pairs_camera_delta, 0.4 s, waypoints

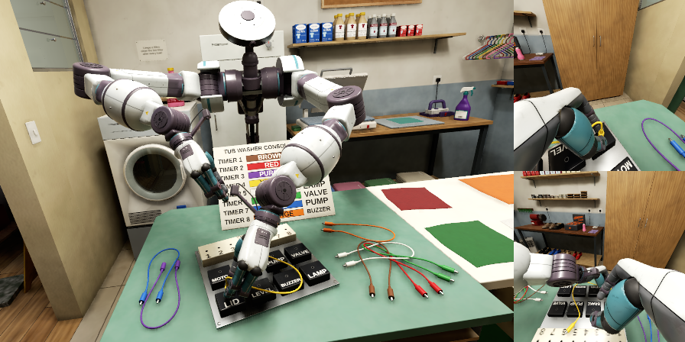R -94 59 766, 55 76 35, 11 35 -93, 14, tips 22 34 153, 23 83 155, 9 54 93. L -62 274 654, -46 85 25, -10 -32 94, 0, tips 21 -43 153, 24 -70 154, 9 -54 90. Base. Camera 536, -7 -93 -35

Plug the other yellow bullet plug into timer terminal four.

R: position x=+0 y=+0 z=+0 grip=+1 thumb thumb_x=+0 thumb_y=+0 thumb_z=+0 index index_x=+1 index_y=+0 index_z=+0 middle middle_x=+0 middle_y=+0 middle_z=+0 | L: position x=+0 y=+0 z=+0 thumb thumb_x=+2 thumb_y=-20 thumb_z=-6 index index_x=+3 index_y=+18 index_z=-7 middle middle_x=+0 middle_y=+0 middle_z=-7 | base forward=+0 left=+0 turn_left=+0.0
